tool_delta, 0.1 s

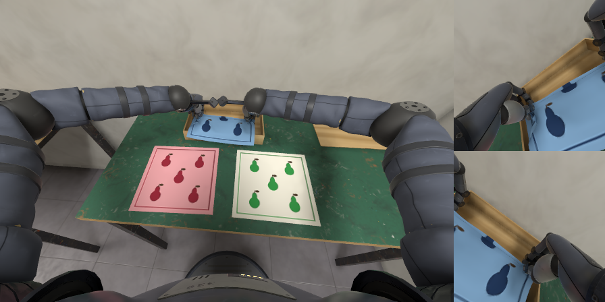R 84 461 536, 2 99 16, 10 -16 98, 0, tips 13 38 123, 21 47 124, 3 46 125, -12 47 122, -28 50 109. L -115 463 548, 1 99 16, -10 16 -98, 0, tips 19 -56 121, 22 -68 125, 5 -41 122, -12 -51 122, -28 -53 110. Base. Head 0 52. Camera 558, 0 79 61, 100 0 0

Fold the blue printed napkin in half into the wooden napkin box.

R500530518498500500500t505525489i497485492m502493496r500500500l500500500 L500472518501500500501t499481489i499514496m500502499r500500500
